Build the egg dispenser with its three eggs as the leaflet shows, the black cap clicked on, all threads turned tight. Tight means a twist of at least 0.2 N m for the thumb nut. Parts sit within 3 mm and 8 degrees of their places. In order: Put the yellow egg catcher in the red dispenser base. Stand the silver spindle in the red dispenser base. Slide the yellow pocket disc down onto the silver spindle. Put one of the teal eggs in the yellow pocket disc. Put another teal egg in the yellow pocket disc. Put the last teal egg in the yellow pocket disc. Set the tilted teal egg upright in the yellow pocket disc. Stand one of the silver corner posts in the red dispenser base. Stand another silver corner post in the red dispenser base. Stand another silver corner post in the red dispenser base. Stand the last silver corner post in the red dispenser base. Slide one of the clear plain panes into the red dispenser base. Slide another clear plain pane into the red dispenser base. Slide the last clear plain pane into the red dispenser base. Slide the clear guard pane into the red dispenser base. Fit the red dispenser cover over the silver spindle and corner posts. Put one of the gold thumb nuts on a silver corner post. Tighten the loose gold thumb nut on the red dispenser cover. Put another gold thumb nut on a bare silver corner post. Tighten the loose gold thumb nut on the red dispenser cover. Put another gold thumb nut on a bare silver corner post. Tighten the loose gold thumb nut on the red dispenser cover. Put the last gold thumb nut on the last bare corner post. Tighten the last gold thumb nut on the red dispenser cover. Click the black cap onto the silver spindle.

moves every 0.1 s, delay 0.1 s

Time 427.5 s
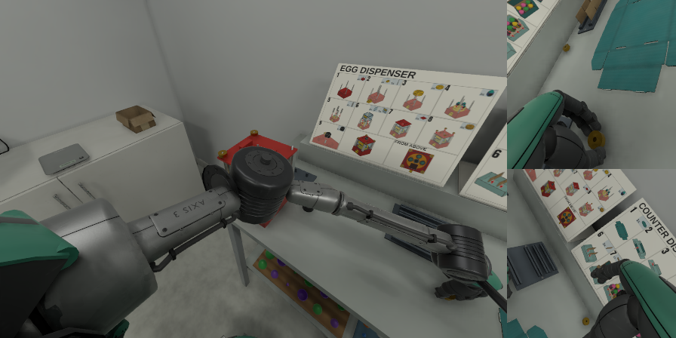C541 R643555274499600499515501599096t515488623i524606624m506606626r490541566l478539560e619537176 L602621282500600500401500487020t515472625i524437626m506436626r490460566l479461560e498550298 E525534

Lt502478493i498509497m500509496r500500497l500500497
Lt503471489i498513495m499513494
Lt502473490r500500497l501500497
Li498515495m499514494r500500497l501499497
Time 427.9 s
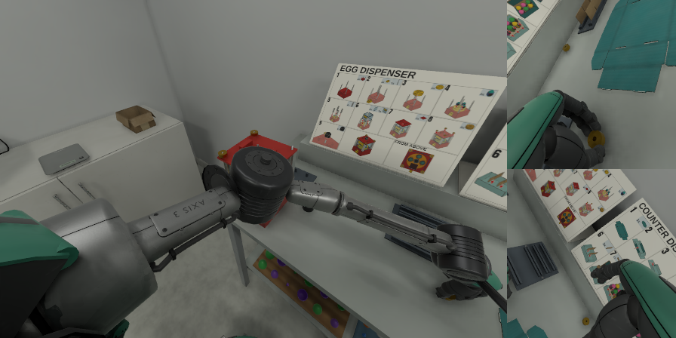C541 R643555274499600499515501599096t515488623i524606624m506606626r490541566l478539560e619537176 L602621282500600500401500487017t516469624i523437625m506436625r490460564l479461557e498550298 E525534

Lm500514494r500500497
Lr500500497l500500498
Lr500500497l500500498
L499498500
